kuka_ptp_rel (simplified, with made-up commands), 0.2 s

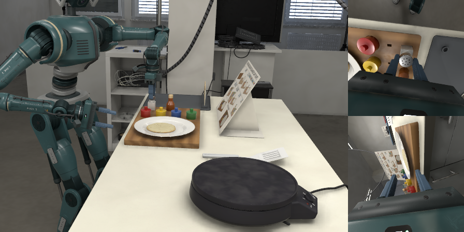R joints -37 44 -6 130 46 -6 74, 362 -197 921, 83 51 -24, -20 -12 -97, 50. L joints 90 47 -103 122 -97 79 88, 366 162 943, -1 0 -100, -22 98 0, 35. Torso joints 445. Base. Camera 1208 -1494 1432, -38 87 -30, 91 41 3

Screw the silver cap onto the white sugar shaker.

L: PTP_REL {A1 -0.38, A2 0.26, A3 -0.35, A4 0.51, A5 -1.16, A6 -0.44, A7 0.49}
L: GRIP(0.0)
